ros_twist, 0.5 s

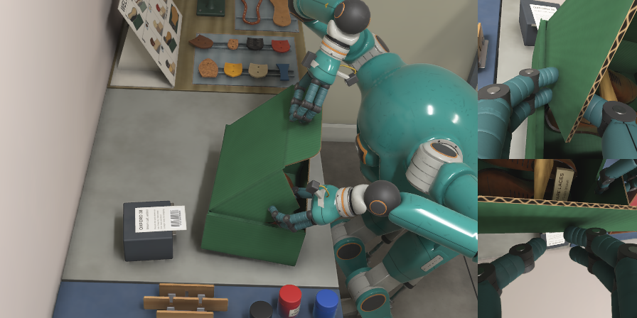R 422 158 325, 45 18 -87, 4 98 21, 19, tips 0 -19 145, 12 14 144, -12 19 147. L 484 290 171, 75 -46 -48, -39 -89 24, 0, tips 0 6 146, 12 -6 146, -12 -11 147. Base. Camera 833 1270 1231, -19 -72 -67, -98 21 5

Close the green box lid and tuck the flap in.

right_twist: {linear: {x: 0.002, y: 0.020, z: -0.091}, angular: {x: -0.16, y: -0.18, z: -0.05}}
right_gripper: {position: 0.026}
right_thumb: {thumb_x: 0.000, thumb_y: -0.003, thumb_z: 0.000}
right_index: {index_x: 0.000, index_y: 0.014, index_z: 0.007}
right_middle: {middle_x: 0.000, middle_y: 0.000, middle_z: 0.000}
left_twist: {linear: {x: 0.000, y: 0.000, z: 0.000}, angular: {x: 0.00, y: 0.00, z: 0.00}}
left_gripper: {position: 0.000}
left_thumb: {thumb_x: 0.000, thumb_y: 0.000, thumb_z: 0.000}
left_index: {index_x: 0.000, index_y: 0.000, index_z: 0.000}
left_middle: {middle_x: 0.000, middle_y: 0.009, middle_z: -0.007}
cmd_vel: {linear: {x: 0.000, y: 0.000}, angular: {z: 0.000}}
